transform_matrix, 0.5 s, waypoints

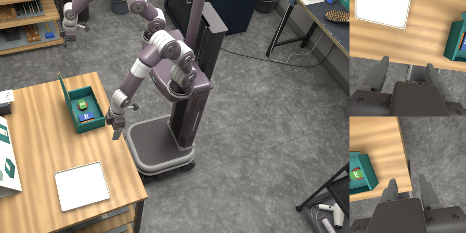R 510 -263 1026, 17 0 -99, 0 -100 0, 44. L 438 306 1027, 17 0 -99, -1 -100 0, 72. Base. Camera 682 1159 2400, -32 -49 -81, -92 38 13
right matrix: 0.985 -0.002 0.171 0.510 -0.002 -1.000 0.000 -0.263 0.171 -0.001 -0.985 1.026; gripper: 0.044
left matrix: 0.985 -0.005 0.170 0.438 -0.006 -1.000 0.001 0.306 0.170 -0.002 -0.986 1.027; gripper: 0.072
base: 0.000 0.000 0.000

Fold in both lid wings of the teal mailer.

right matrix: 0.985 -0.002 0.172 0.509 -0.002 -1.000 0.000 -0.262 0.172 0.000 -0.985 1.028
left matrix: 0.985 -0.005 0.170 0.437 -0.005 -1.000 0.000 0.307 0.170 -0.001 -0.985 1.027
base: 0.011 -0.012 0.079
